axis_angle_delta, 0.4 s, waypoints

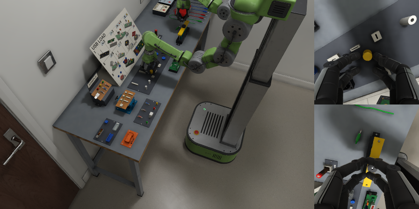R 468 -287 985, 0 0 -100, -97 -22 0, 0, tips 18 -7 146, 18 6 146, -18 5 146, -18 -8 146. L 536 145 871, 4 -3 -100, 51 86 0, 26, tips 19 20 146, 18 -21 146, -18 -21 147, -18 21 146. Base. Camera 75 1136 1997, 22 -54 -81, -93 -38 -1

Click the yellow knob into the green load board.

right position: 0.0 0.0 0.0; thumb: 0.0 0.3 -0.1; index: 0.0 -0.4 -0.2; middle: 0.0 -0.3 -0.2; ring: 0.0 0.4 -0.2
left position: 0.0 0.0 0.0; gripper: 1.3; thumb: 0.0 -0.7 0.0; index: 0.0 0.6 0.0; middle: 0.0 0.8 0.0; ring: 0.0 -0.5 0.0
base: 0.0 0.0 0.0
